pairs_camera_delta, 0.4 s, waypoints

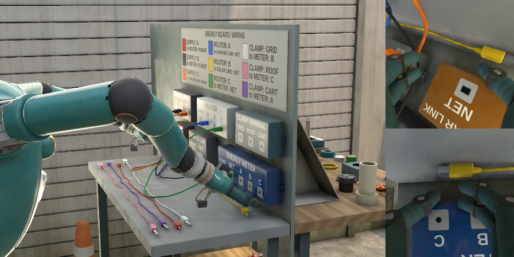R 150 193 1453, 77 51 40, -36 -17 92, 22, tips 0 -21 146, 12 19 147, -12 17 146. L -83 74 2020, 85 50 -19, 10 19 98, 72, tips 0 45 145, 12 -44 147, -12 -44 147. Base. Camera 510, -1 -98 -19

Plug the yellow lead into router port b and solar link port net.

R: position x=+5 y=+7 z=+1 rotation rx=-0.1 ry=+0.3 rz=+0.0 grip=+1 thumb thumb_x=+0 thumb_y=+0 thumb_z=+0 index index_x=+0 index_y=+1 index_z=+0 middle middle_x=+0 middle_y=+4 middle_z=+2 | L: position x=+13 y=+9 z=+6 rotation rx=+0.2 ry=-0.1 rz=+0.0 thumb thumb_x=+0 thumb_y=+0 thumb_z=+1 index index_x=+0 index_y=+0 index_z=-1 middle middle_x=+0 middle_y=+1 middle_z=+0 | base forward=+0 left=+0 turn_left=+0.0
